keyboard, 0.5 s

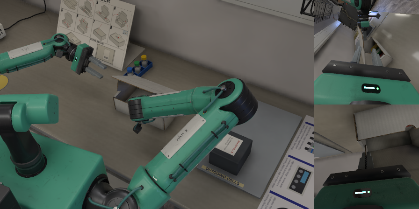R -26 1065 1028, 40 62 67, -85 -2 53, 2. L -270 985 1142, 80 24 -55, -42 88 -24, 32. Base. Camera 1177, -4 72 69, 100 5 0

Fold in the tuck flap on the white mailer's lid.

R> x2 L> d35 f3 s17 k19 e3 l7
